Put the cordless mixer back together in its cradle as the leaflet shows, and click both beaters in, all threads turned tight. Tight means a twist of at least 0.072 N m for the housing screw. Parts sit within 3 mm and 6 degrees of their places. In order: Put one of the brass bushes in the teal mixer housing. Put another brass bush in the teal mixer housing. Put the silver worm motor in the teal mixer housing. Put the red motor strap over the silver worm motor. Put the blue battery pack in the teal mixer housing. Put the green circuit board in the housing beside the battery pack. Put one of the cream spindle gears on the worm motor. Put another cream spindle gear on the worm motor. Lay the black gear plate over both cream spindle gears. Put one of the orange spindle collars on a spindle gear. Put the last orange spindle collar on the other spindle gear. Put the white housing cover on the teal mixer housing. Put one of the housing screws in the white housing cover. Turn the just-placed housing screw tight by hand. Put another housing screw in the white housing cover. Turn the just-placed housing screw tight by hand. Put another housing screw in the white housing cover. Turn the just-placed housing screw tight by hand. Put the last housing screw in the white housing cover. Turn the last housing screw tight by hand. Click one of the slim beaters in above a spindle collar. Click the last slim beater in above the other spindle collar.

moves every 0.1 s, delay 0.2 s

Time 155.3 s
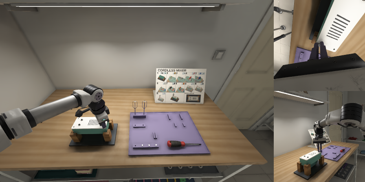C537 R453627336501600500456501590007e410553258

R500500500500561500500
R500500500500561500500
R500500500500562500500e496517501
R500500500500562500500
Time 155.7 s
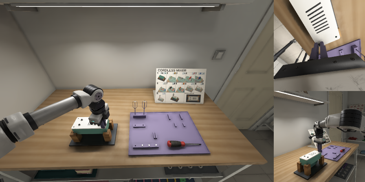C537 R453627336501600499531500595007e409558258

R500500500500561500500
R500500501500561500500
R500500501500561500500
R500500500500561500500
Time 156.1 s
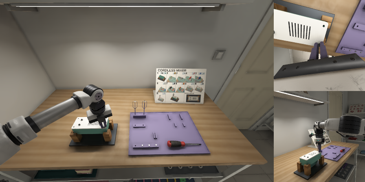C537 R453627336500600499597500524007e407565259

R500500500500562499500
R500500500500562499500
R500500500500561500500
R500500500500561500500
